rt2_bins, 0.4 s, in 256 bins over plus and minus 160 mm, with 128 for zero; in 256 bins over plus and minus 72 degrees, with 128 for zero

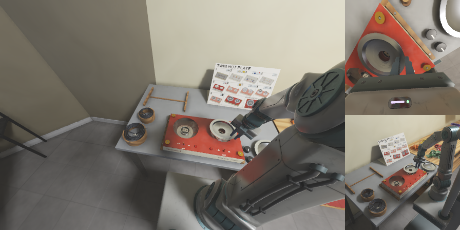R 376 -106 104, 7 11 -99, -64 -76 -13, 13. Base. Camera 1 163 634, 65 11 -75, 17 -99 0

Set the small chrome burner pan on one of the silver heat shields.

0 127 128 110 128 128 128 255 128 128 128
